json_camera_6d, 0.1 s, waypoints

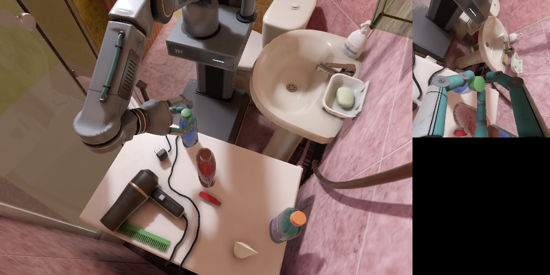R -56 -72 673, 62 -22 75, 79 20 -59, 30, tips 0 -24 147, 16 9 147, -23 13 146. Camera 741, -2 -48 -88
{"arm": {"position": [-0.056, -0.072, 0.673], "rotation": [0.020, -0.956, -0.293, 0.785, 0.196, -0.587], "gripper": 0.030, "thumb": [0.000, -0.024, 0.147], "index": [0.016, 0.009, 0.147], "middle": [-0.023, 0.013, 0.146]}}

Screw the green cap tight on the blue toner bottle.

{"arm": {"position": [-0.057, -0.072, 0.673], "rotation": [0.019, -0.956, -0.293, 0.785, 0.196, -0.587], "gripper": 0.027, "thumb": [0.000, -0.024, 0.147], "index": [0.013, 0.007, 0.147], "middle": [-0.023, 0.013, 0.146]}}
